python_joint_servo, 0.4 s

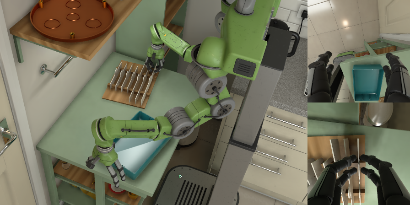R joints 23 -17 59 51 142 115 -67, 450 -350 825, 0 0 -100, -99 -11 0, 8, tips 18 -12 147, 18 12 146, -18 12 146, -18 -12 146. L joints 45 -29 85 56 121 147 -120, 346 462 972, 0 0 -100, 97 -26 0, 126, tips 18 74 147, 18 -74 147, -18 -74 147, -18 74 147. Torso joints 767. Base. Camera -60 1252 2269, 21 -67 -71, -93 -37 8
right.servo_j([0.396, -0.292, 1.032, 0.899, 2.480, 2.007, -1.171])
right.gripper.move(0.008)
right.move_thumb(0.018, -0.012, 0.147)
right.move_index(0.018, 0.012, 0.146)
right.move_middle(-0.018, 0.012, 0.146)
right.move_ring(-0.018, -0.012, 0.146)
left.servo_j([0.789, -0.503, 1.478, 0.985, 2.108, 2.569, -2.089])
left.gripper.move(0.126)
left.move_thumb(0.018, 0.074, 0.147)
left.move_index(0.018, -0.074, 0.147)
left.move_middle(-0.018, -0.074, 0.147)
left.move_ring(-0.018, 0.074, 0.147)
torso.move(0.767)
base.move(0.000, 0.000, 0.000)

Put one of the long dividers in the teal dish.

right.servo_j([0.395, -0.283, 1.000, 0.898, 2.503, 1.965, -1.147])
right.gripper.move(0.000)
right.move_thumb(0.018, -0.006, 0.147)
right.move_index(0.018, 0.008, 0.146)
right.move_middle(-0.018, 0.008, 0.146)
right.move_ring(-0.018, -0.008, 0.146)
left.servo_j([0.789, -0.503, 1.480, 0.983, 2.107, 2.571, -2.091])
